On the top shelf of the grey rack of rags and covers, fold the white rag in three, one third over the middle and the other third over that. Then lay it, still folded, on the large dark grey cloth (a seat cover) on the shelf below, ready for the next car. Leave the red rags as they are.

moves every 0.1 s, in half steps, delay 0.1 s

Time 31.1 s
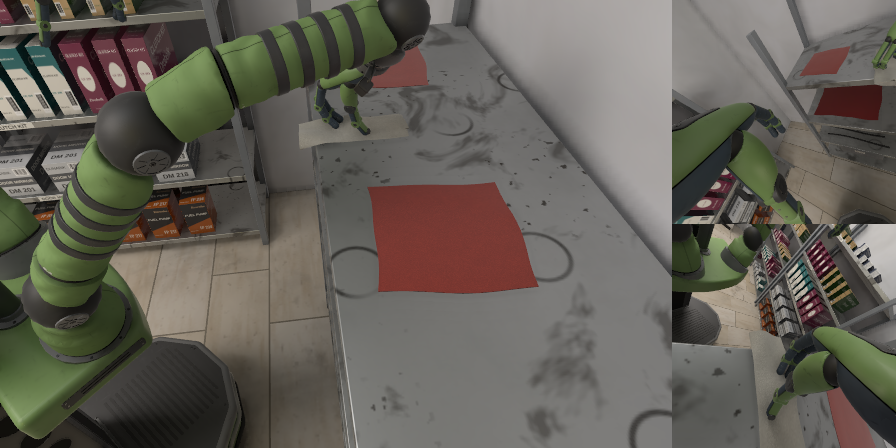C547 R504616417513597522413500550045t515511646i523570644m506570643e437579359 L388574437500600500437500422118t515527641i523390644m506390644e285556436

hold
Ri502503501
Rt500501500
R496502500t500501500m500501500
R491490500499498494500t499500500
R484474499498498487500t500498500i501505501m500502501
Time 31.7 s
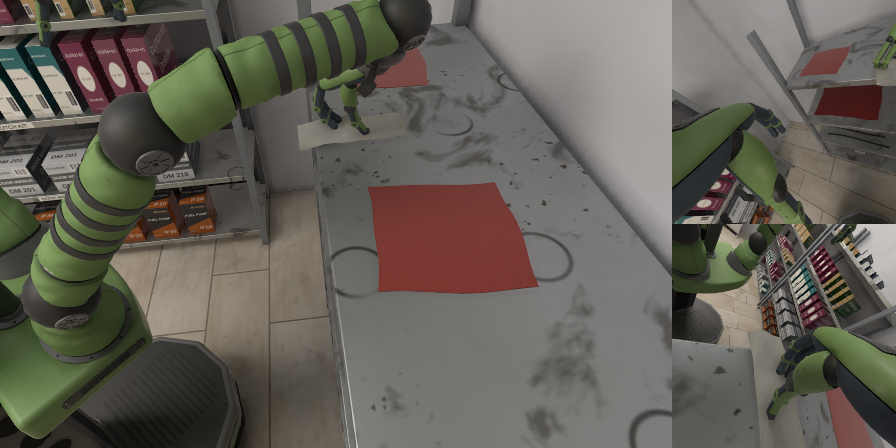C547 R504616417513596523412500547044t515511646i524570644m506571643e438579359 L388574437500600500437500422118t515527641i523390644m506390644e285556436

R468460498495492476500m500502500
R449452496489486465500t501497500i500504500m500502500
R432460498482478455500i499500499m500502500
R425472497476472452500t500497500i499500499m500503500
R420484497471468447500m500502500
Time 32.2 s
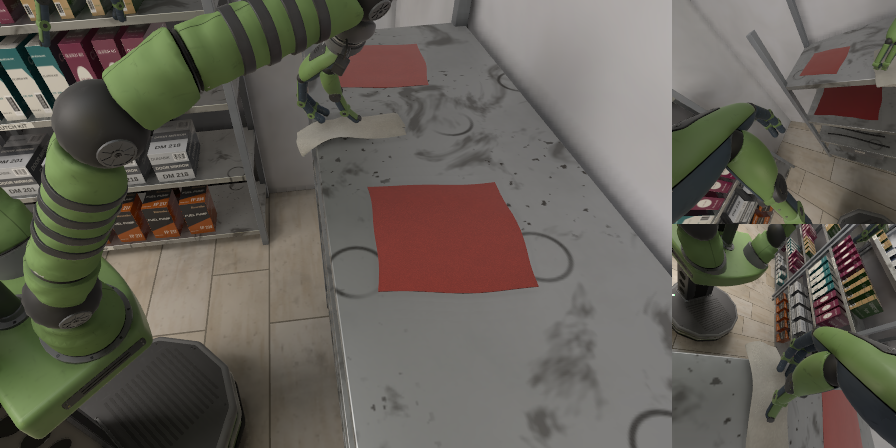C547 R498610416529594519410520540051t515508646i524575644m506574644e428572355 L388574437500600500437500422118t515527641i523390644m506390644e285556436

R418492496469466446500t500498500i499502500m500503500
R415494495469464446500
R415496495467464447500t500497499i500503500m500502500
R419498494467464447500t500498499i500502500
R426508494470466448500t500497499i500503500m500503500
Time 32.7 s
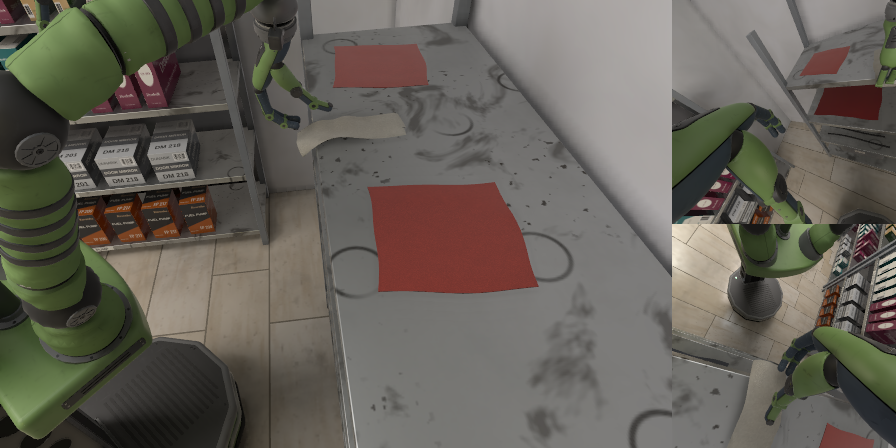C547 R484608415557581511418556512058t515504646i523578644m506577644e412564345 L388574437500600500437500422118t515527641i523390644m506390644e285556436

R439532495475474450500t500497500m500503500
R453558496484480454500i500502500
R472568498491488464500t500497500i500502500m500502500
R486562498497494477500
R493540499500498487500
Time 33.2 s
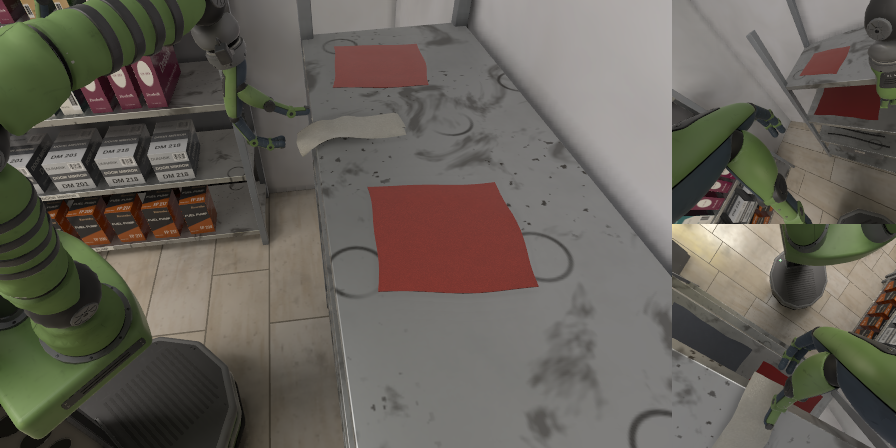C547 R476615414578562511439579492065t515500645i523581644m506581644e401562334 L388574437500600500437500422118t515527641i523390644m506390644e285556436

R497522499
R497508499
hold
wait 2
R505504502
R514512502
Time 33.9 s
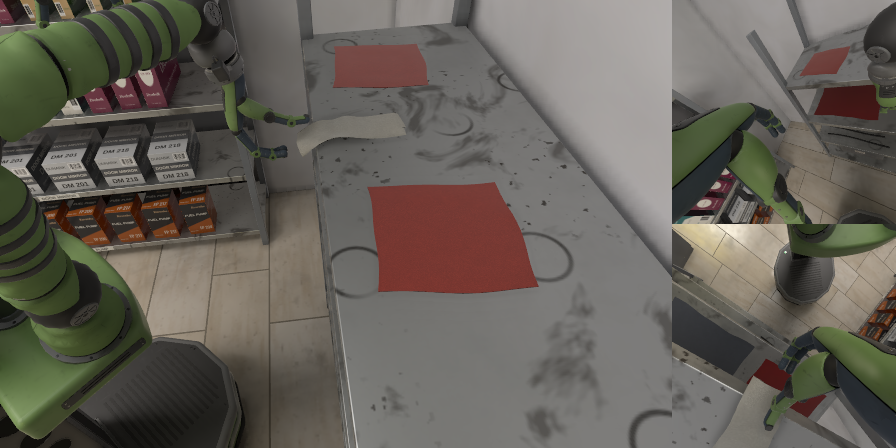C547 R476619414580559511442581492067t515500645i523581644m506581644e400562332 L388574437500600500437500422118t515527641i523390644m506390644e285556436

R527516505
R536516505
R543510505
R545504505
R542500504
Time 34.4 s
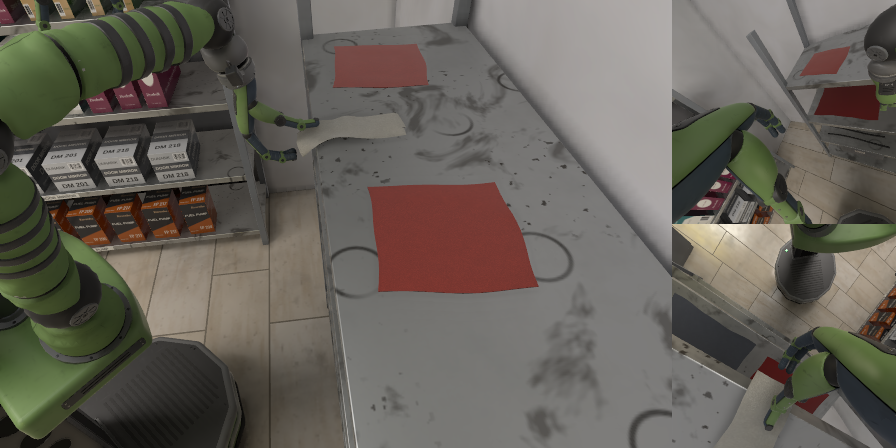C547 R481622415580559511442581492067t515500645i523581644m506581644e402562335 L388574437500600500437500422118t515527641i523390644m506390644e285556436

R535496503
R523490502
R512482501
R502476499
R497474499t500501500i500497500m500497500
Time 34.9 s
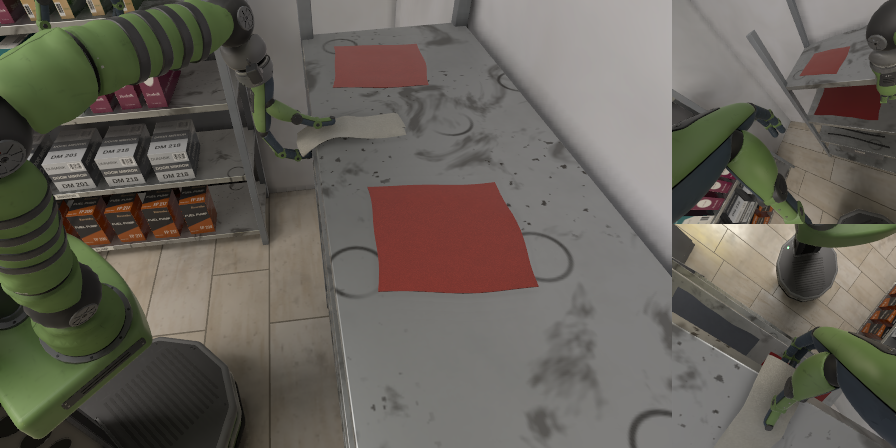C547 R488621416580559511442581492067t515500645i523581644m506581644e405562338 L388574437500600500437500422118t515527641i523390644m506390644e285556436

R493478499t500503500i500496500m500496500
R493486499t500504500i500495500m500495500
R490494498t500504500i500495500m500495500
R490496498t500507501i500495500m500495500
R488498499i500495500m500495500
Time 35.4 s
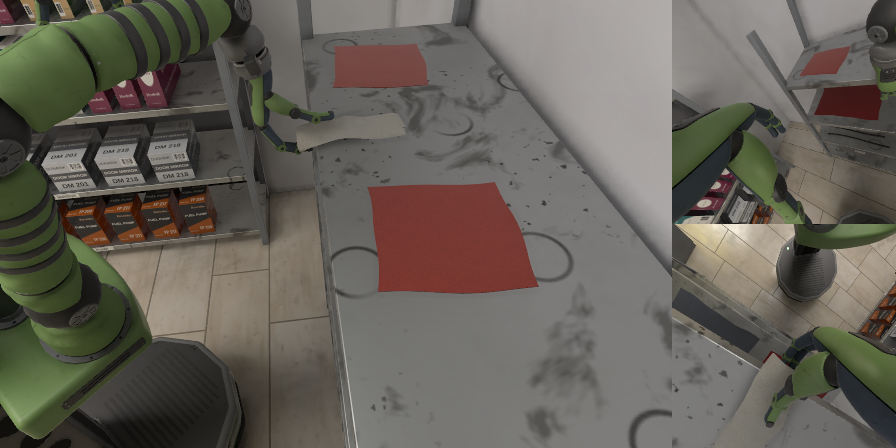C547 R488618416580559511442581492059t515503645i523577644m506577644e405562338 L388574437500600500437500422118t515527641i523390644m506390644e285556436

R488498499t500507501i500495500m500495500
R488498499i500495500m500495500
R488498499t500506500i500495500m500495500
R488498499t500510500i500495500m500495500
R488498499t500511500i500493500m500493500
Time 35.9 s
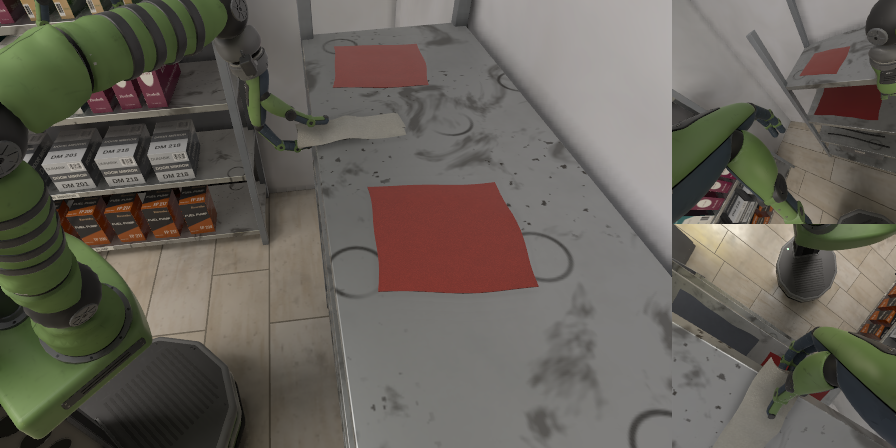C547 R486618416580559511442581492040t515513647i523568644m506568644e404562337 L388574437500600500437500422118t515527641i523390644m506390644e285556436

R490498498t500505500
R490498498t500505500i500493500m500493500
R490498498t500505500i500495500m500495500
R488498499t500505500i500495500m500495500
R488498499t500505500i500495500m500495500
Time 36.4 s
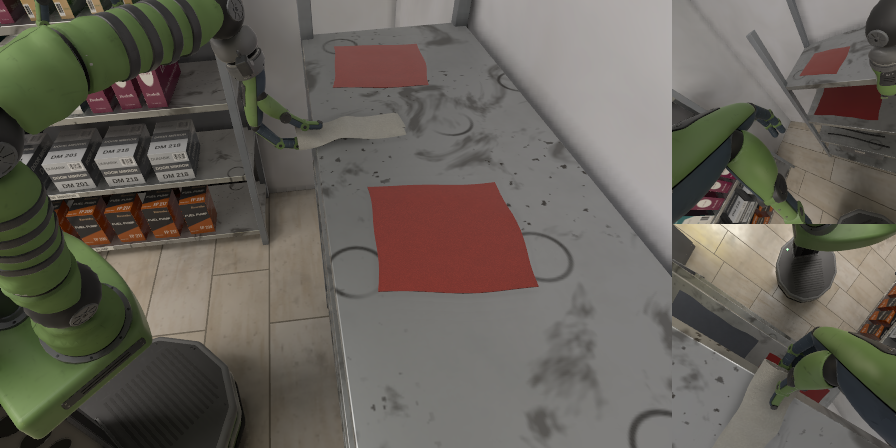C547 R485618416580559511442581492020t515523647i523559644m506559644e404562337 L388574437500600500437500422118t515527641i523390644m506390644e285556436

R488498499t500504500i500495500m500495500
Rt500504500i500495500m500495500
Rt500504500i500495500m500495500
Ri500495500m500494500
Rt500503499i500494499m500494499
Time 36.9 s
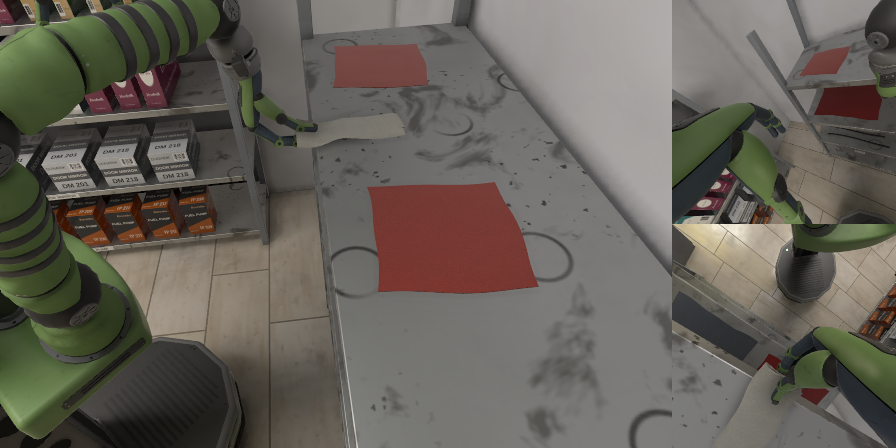C547 R483618415580559511442581492006t515530647i523550644m506550644e403562336 L388574437500600500437500422118t515527641i523390644m506390644e285556436

Rt500499500i500493499m500493499
Ri500493499m500493499
Rt500508500i498495498m500496498
Rt501525498i496489493m499494495
Rt502540494i494482488m499490492
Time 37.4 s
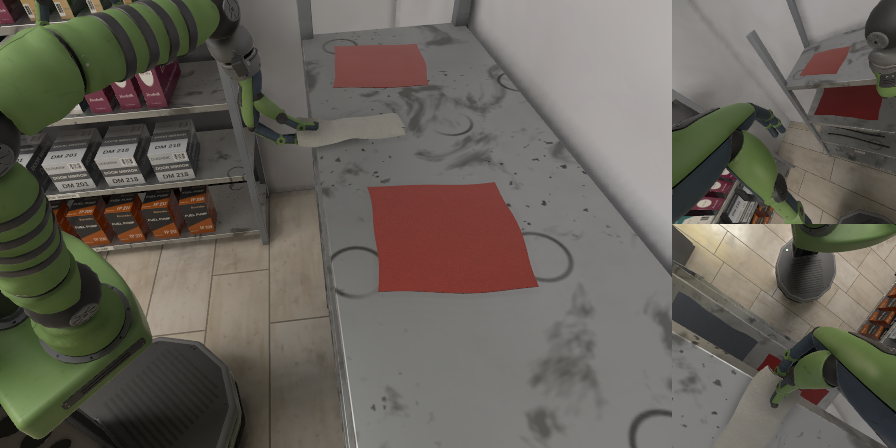C547 R483618415580559511442581492005t515525646i524545645m506545645e403562336 L388574437500600500437500422118t515527641i523390644m506390644e285556436

Rt503543493i494479488m499487492
Ri494479488
R497492499
R497484499499500498500
R497468499500500496500
R497448499
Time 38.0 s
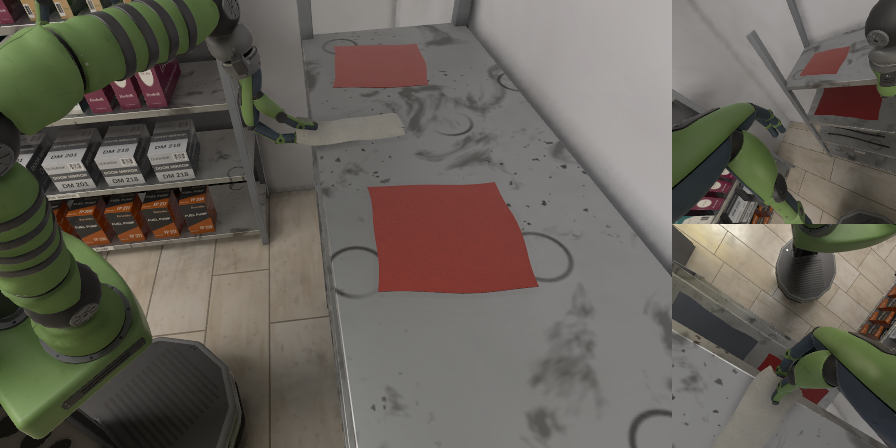C547 R483617415580559511442581492002t514530647i523545644m505548645e403562336 L388574437500600500437500422118t515527641i523390644m506390644e285556436

R497432499501500493500
R497422499502500490500
R498428501
R497438499501500493500
R498458501
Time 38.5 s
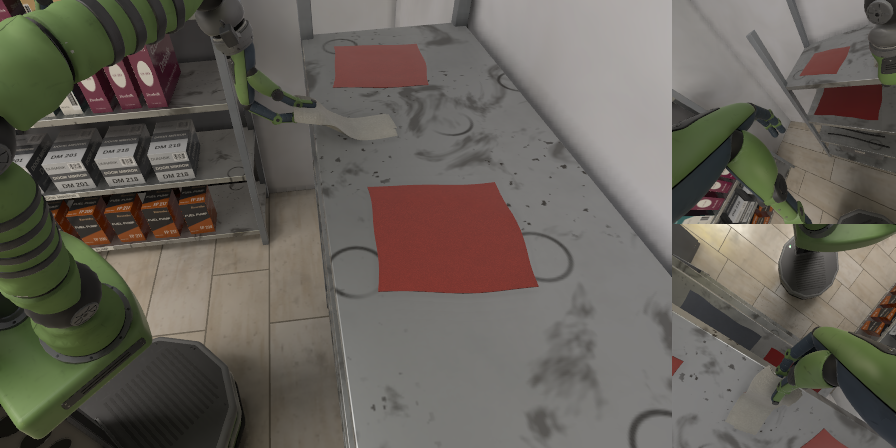C547 R484606415583555512445583492002t514530647i523545644m505548645e402562335 L388574437500600500437500422118t515527641i523390644m506390644e285556436

R497476499500500496500
hold
hold
hold
R497494499
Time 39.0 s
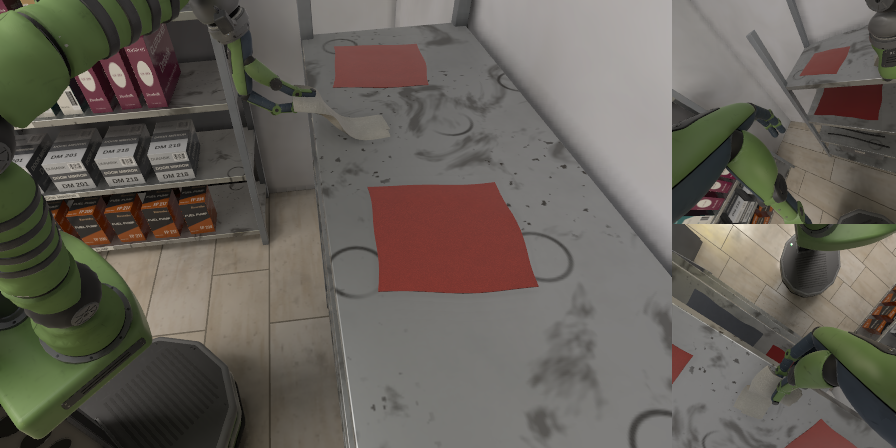C547 R484600415584553512448585492002t514529647i523545644m505548645e402562335 L388574437500600500437500422118t515527641i523390644m506390644e285556436

R496482500500504496500
R491462500500506491500
R482430500502512481500
R475404499504518476500
R468406498507530483500
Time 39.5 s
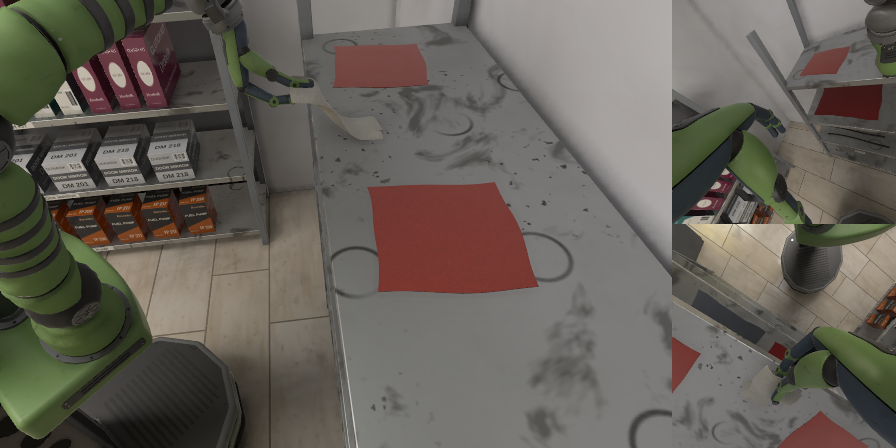C547 R483596415586550510451587494002t514529647i523545644m505548645e402562335 L388574437500600500437500422118t515527641i523390644m506390644e285556436

R462424496513540496500
R464452495520548513500t504541492
R466476495524550526500
R467492492527552536500
R468504489529552539500
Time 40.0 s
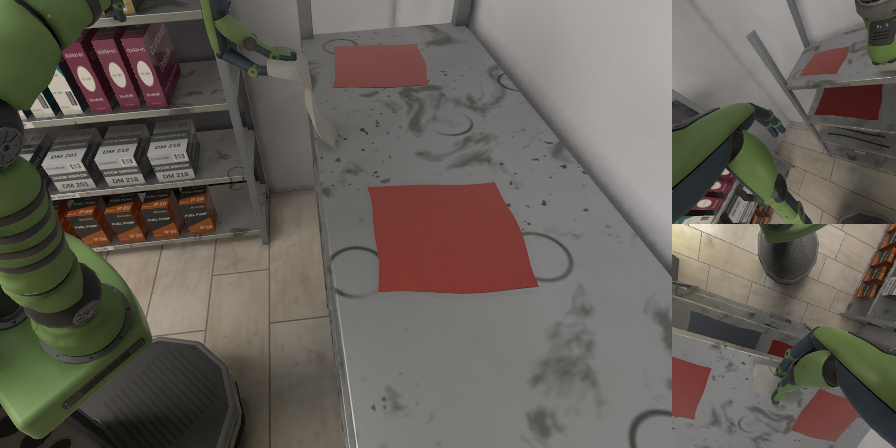C547 R477583414585551490451585517002t514529647i523545644m505548645e403561339 L388574437500600500437500422118t515527641i523390644m506390644e285556436

R471514486529552541500
R473520482529552541500
R477526476530552539500t504541492
R481532471533554535500
R483540466535556525500
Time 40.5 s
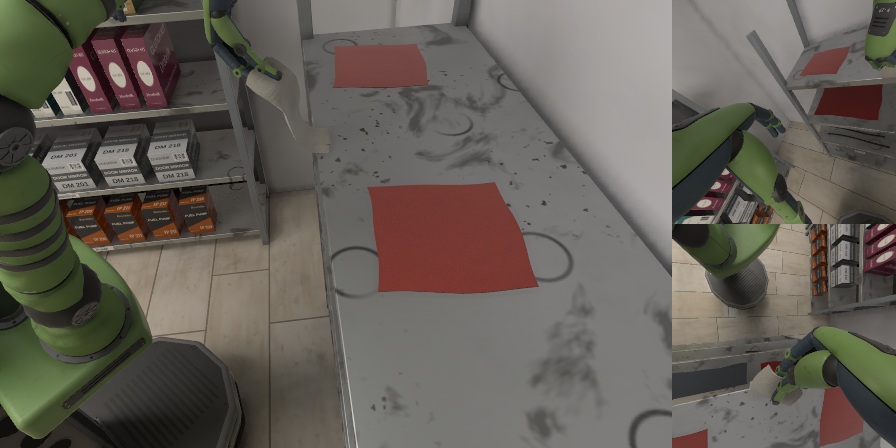C547 R471587410562575476442564550002t514530647i523545644m505548645e405562341 L388574437500600500437500422118t515527641i523390644m506390644e285556436

R485546461539558516500
R487552455540558509500
R490558449543558505500
R494562447542560504500
R497564444542560504500
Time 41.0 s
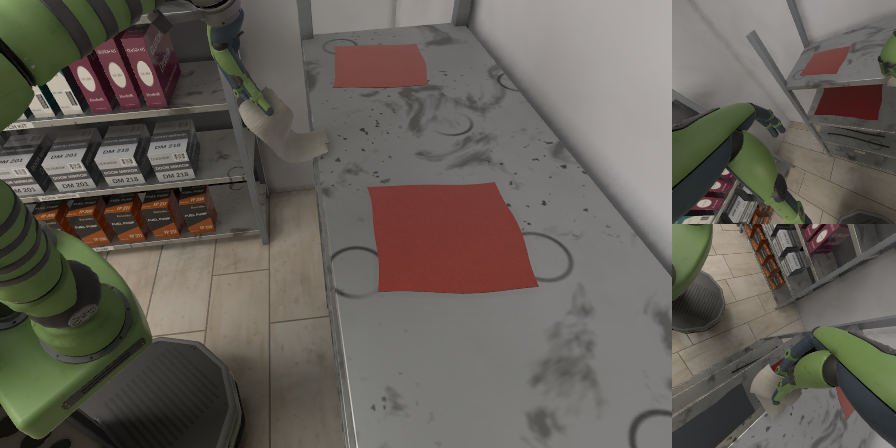C547 R468597403546585476460544580002t514530647i523545644m505548645e397562329 L388574437500600500437500422118t515527641i523390644m506390644e285556436

R500566442542560504500
R501566439542560504500
R504568436541558502500
R504570431538558501500
R506578419533554499500
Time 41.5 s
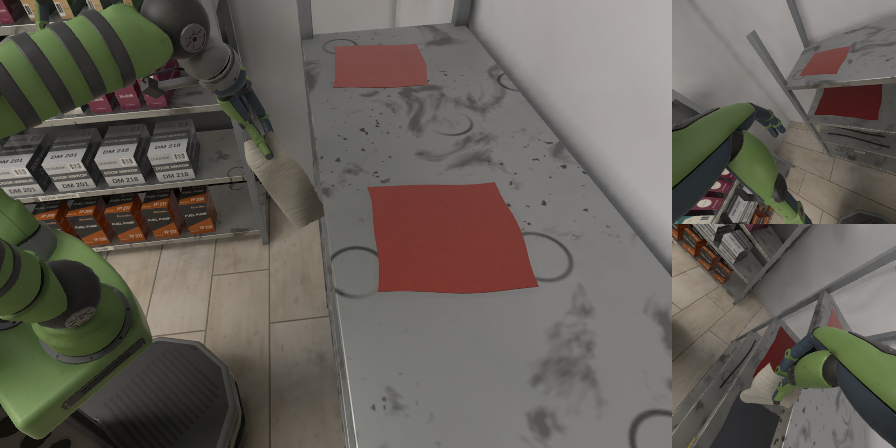C547 R468611391535592485499516599002t513530647i523545644m505548645e383564314 L388574437500600500437500422118t515527641i523390644m506390644e285556436

R508586409528552497500
R513592400522548496500
R515594396521548494500
R517594395519546493500
R517592395519546493500
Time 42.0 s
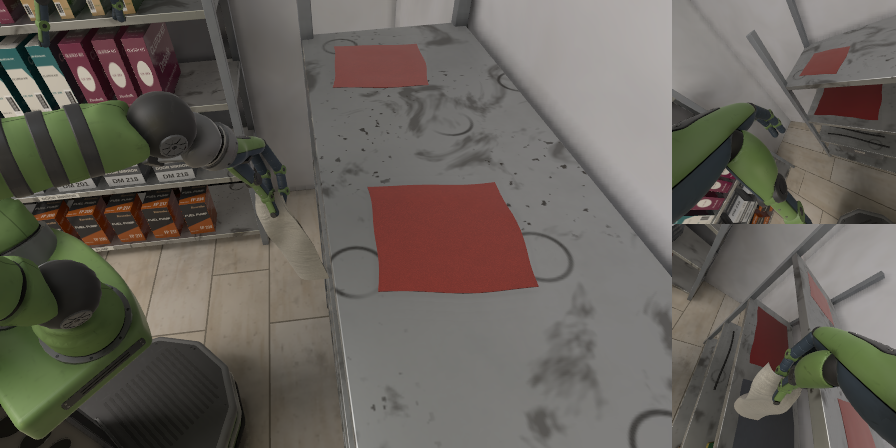C547 R471628373533594491533498594002t513530647i523545644m505549645e367568306 L388574437500600500437500422118t515527641i523390644m506390644e285556436

R519592394520546495500
R522594395520548495500
R523598399521546494500
R527600402521546494500
R529602405522544496500
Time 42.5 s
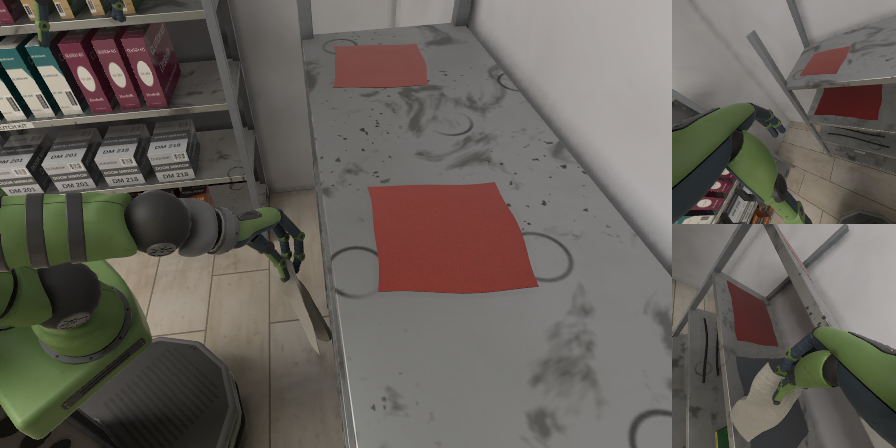C547 R476647353534594494560484579002t513530647i523545644m505549645e359571303 L388574437500600500437500422118t515527641i523390644m506390644e285556436

R535604409524544495500
R544604413526544494500
R555600421529546490500
R572586438533542486500
R588568456535538480500
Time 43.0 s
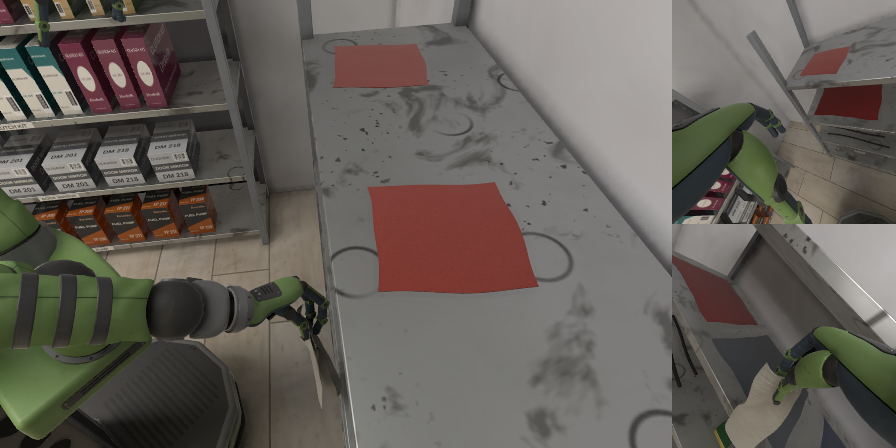C547 R484667337537593500578469554002t513530647i523545644m505549645e365575295 L388574437500600500437500422118t515527641i523390644m506390644e285556436

R596548481528526479500
R597530507519516484500
R596516526509506487500
R596508535504502489500
R595506538502500490500
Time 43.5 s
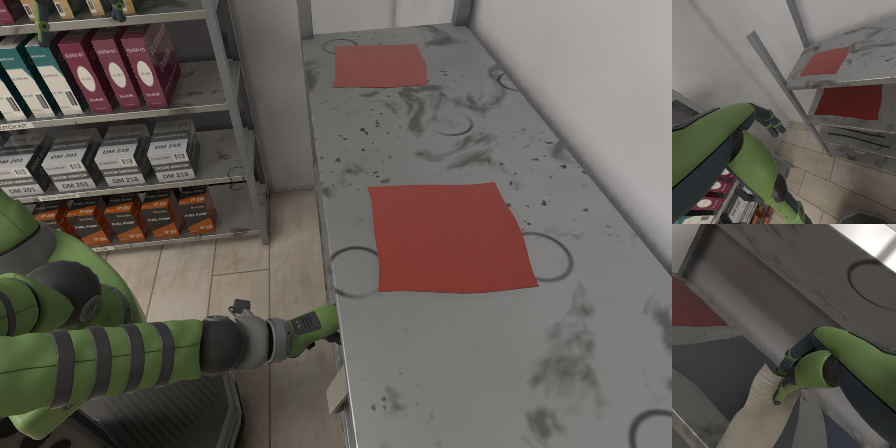C547 R501675335546588509581454537002t513530647i523545644m505549645e384586282 L388574436500600500437500422118t515527641i523390644m506390644e285556436

R593510539503500492500
R590518538503500492500
R589526536502500495500
R585536536
R584544534
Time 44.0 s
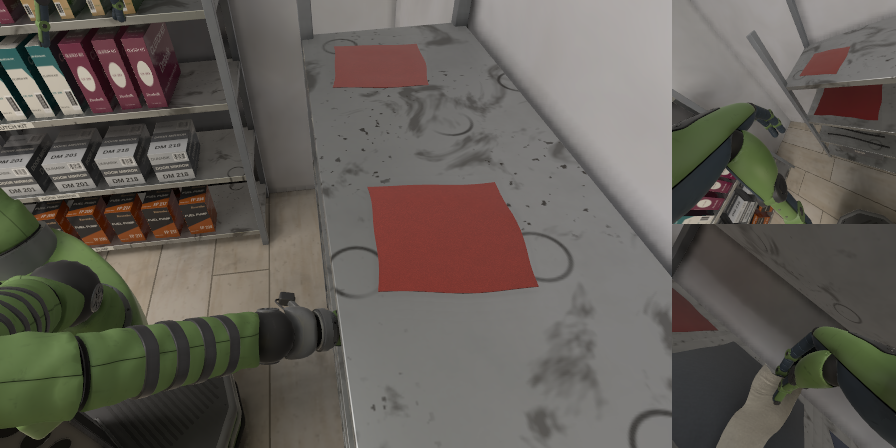C547 R521678342551585510578449536002t513530646i523545644m505549645e404591284 L388574437500600500437500422118t515527641i523390644m506390644e285556436

R579552532
R576558531
R571564530
R568568529
R563572527
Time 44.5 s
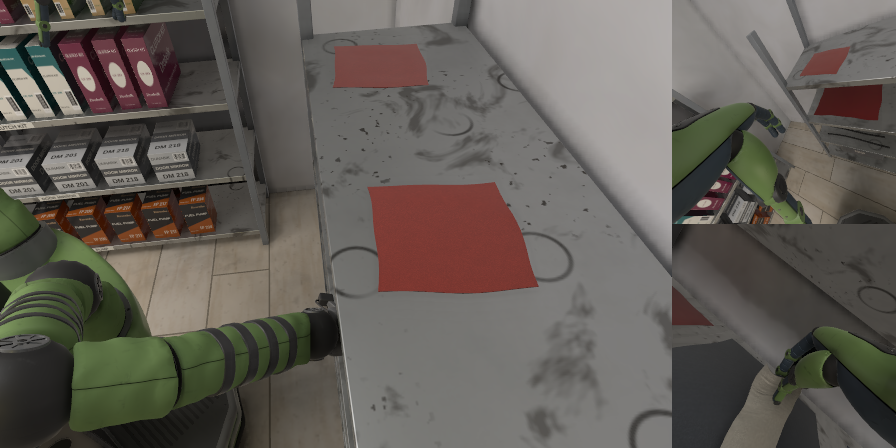C547 R537689348551585510578449536002t513530646i523545644m505549645e422600286 L388574437500600500437500422118t515527641i523390644m506390644e285556436

R562574525
R556572523
R551568522
R540554518
R527538513
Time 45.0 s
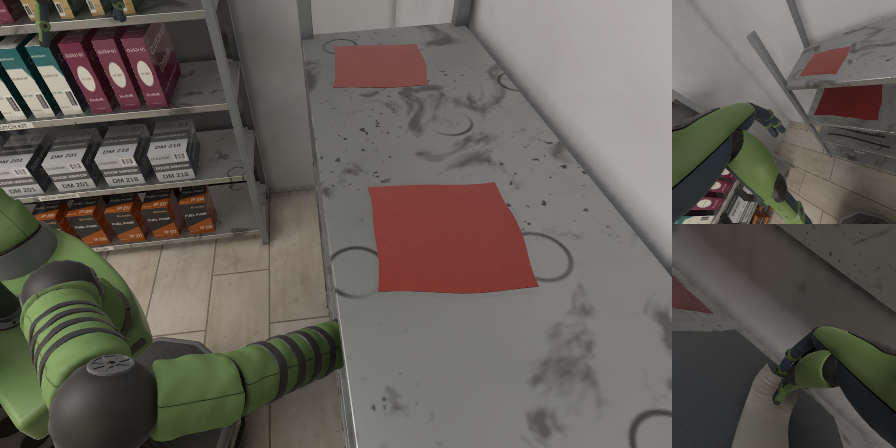C547 R548703353551585510578449536002t513530646i523545644m505549645e437614287 L388574437500600500437500422118t515527641i523390644m506390644e285556436

R515522508
hold
hold
hold
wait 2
R498498501
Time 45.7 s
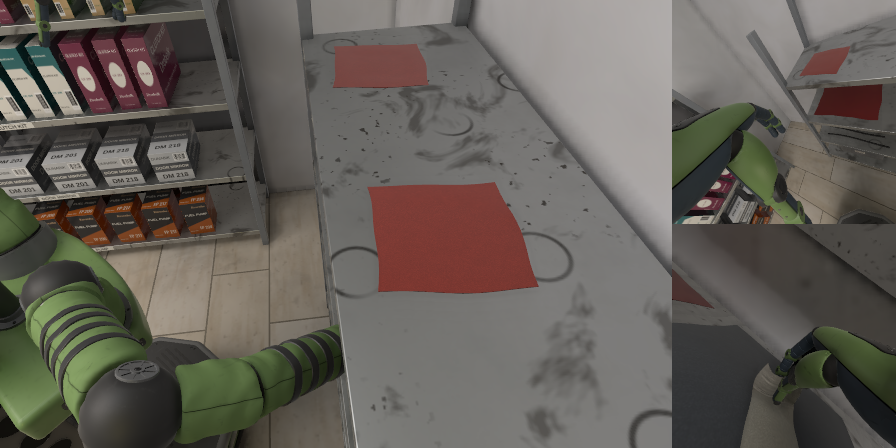C547 R551707354551585510578449536002t513530646i523545644m505549645e441620288 L388574437500600500437500422118t515527641i523390644m506390644e285556436

R501498502
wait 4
R499494503t505539493i494480489
R501492502t504527497i496488493m500491494
R504490503t503508500i499502498m501501497
R504488503t502500500i500506500m501503498
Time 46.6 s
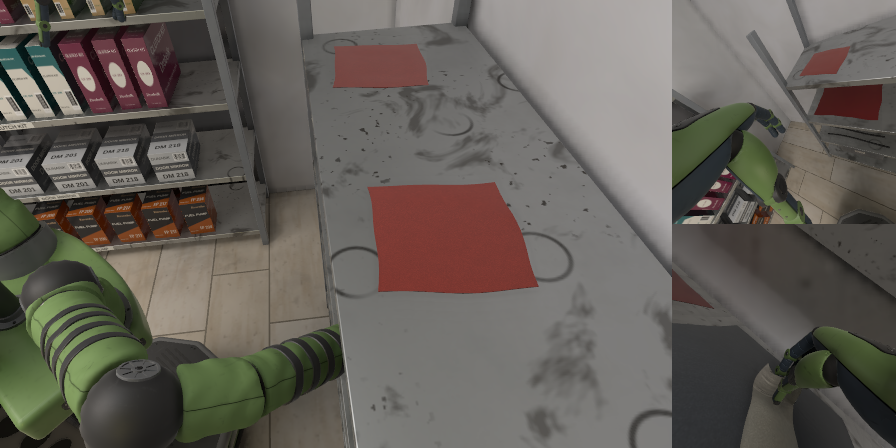C547 R552707354551585510578449536002t513530647i524545644m505549645e441620289 L388574437500600500437500422118t515527641i523390644m506390644e285556436

R504488504t502492500i500511500m500508499
R504488504t502494499i500506500m500504499
R506488504t501491500i500509500m500507500
R505488502t500497500i500503500m500502500
R505488502t499492500i500507500m500507500
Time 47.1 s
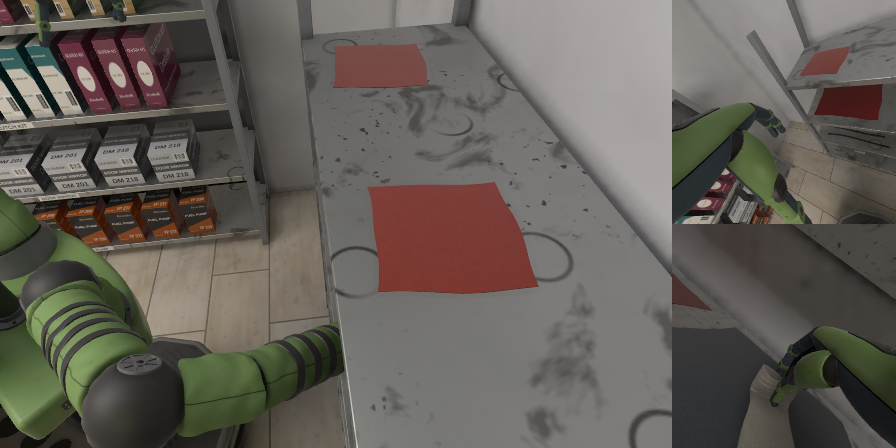C547 R553705355551585510578449536017t516526646i523558644m506558643e442619290 L388574437500600500437500422118t515527641i523390644m506390644e285556436

R504488503t499497500i500502500m500503500
R504488504t500492500i500506500m500507500
R502484504t500497500i500502500m500502500
R489464496502500495500t500493500i500507500m500507500
R471438487504500489500t500497500i500503500m500503500
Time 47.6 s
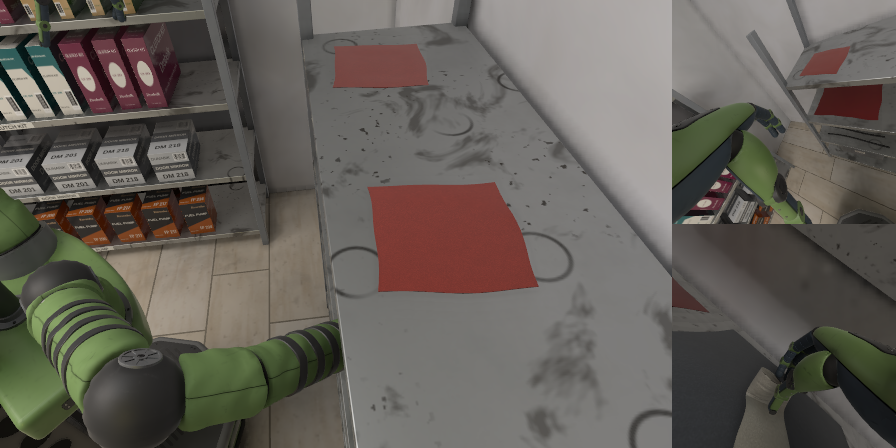C547 R554704355551585510578449536034t515516647i523565644m506565644e442618291 L388574437500600500437500422118t515527641i523390644m506390644e285556436

R443418475506500486500t500492499i500507500m500507500
R420412464506500486500t500497500i500502500m500502500
R400420456506500486500t500493499i500507500m500507500
R386430451504500487500t500497500i500502500m500502500
R378442447505500488500t500493499i500507500m500507500
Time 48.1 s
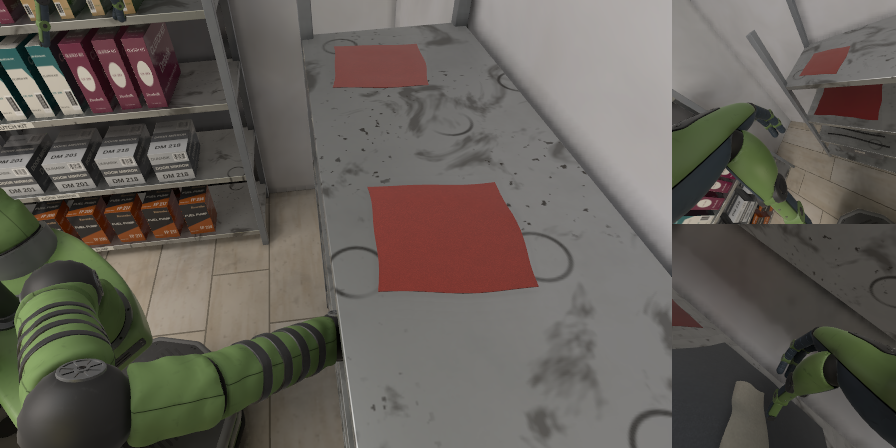C547 R545690351557581513574442534049t515509646i523573644m506573644e430610284 L388574437500600500437500422118t515527641i523390644m506390644e285556436

R374452444t500497500i500502500m500502500
R371464443t500494499i500506500m500506500
R371474443t500497500i500502500m500502500
R375480446t500496499i500505500m500505500
R384484451i500503500m500503500
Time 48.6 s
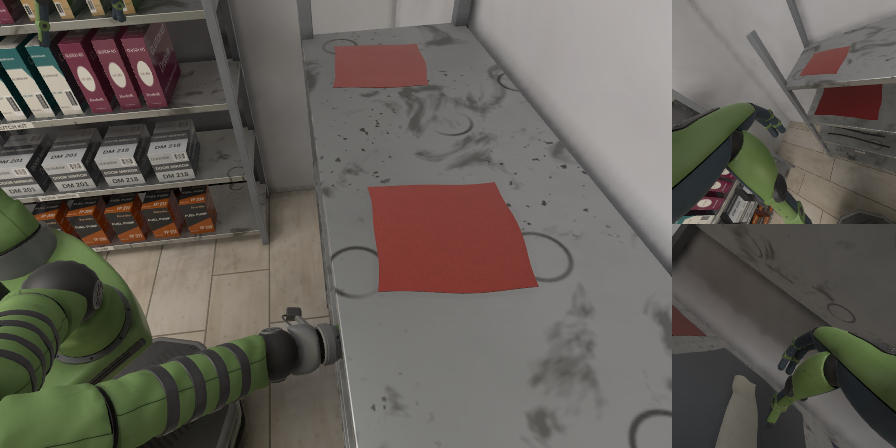C547 R522681340562578514571438532064t515501645i523580644m506580644e405604274 L388574437500600500437500422118t515527641i523390644m506390644e285556436

R407488461t501497499i500503500
R432492471
R461494484t500499500
hold
hold
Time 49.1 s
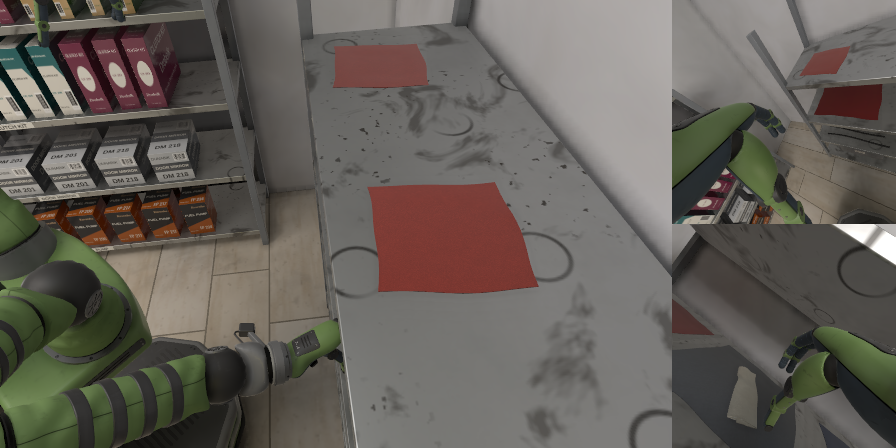C547 R505679333562577514571437532070t515498645i523583644m506583644e385604269 L388574436500600500437500422118t515527641i523390644m506390644e285556436

hold
hold
hold
hold
hold
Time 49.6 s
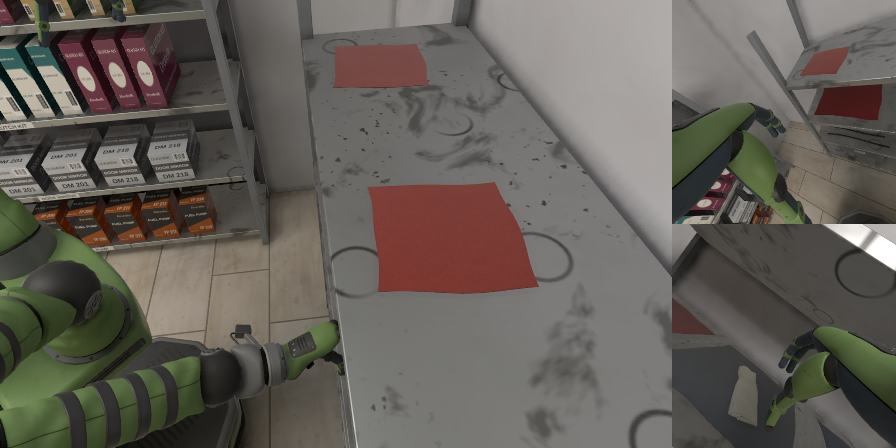C547 R504679332561578515571438532070t515498645i523583644m506583644e384604269 L388574436500600500437500422118t515527641i523390644m506390644e285556436

hold
hold
hold
hold
hold
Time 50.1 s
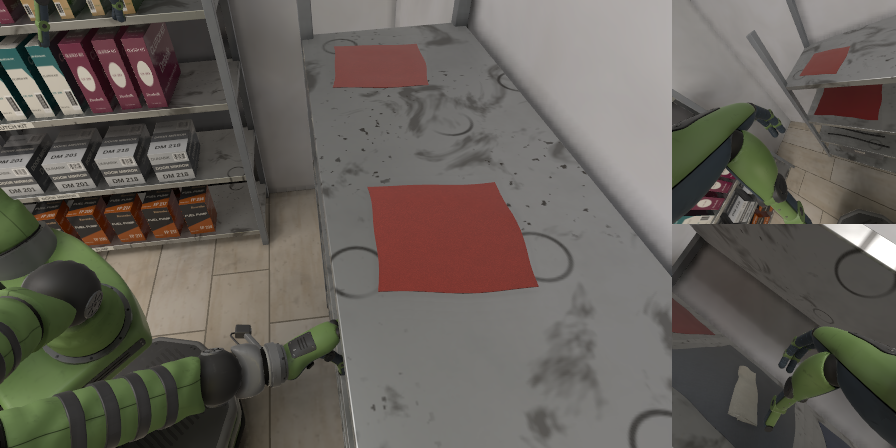C547 R504679332561578515571438532070t515498645i523583644m506583644e384604269 L388574436500600500437500422118t515527641i523390644m506390644e285556436

done
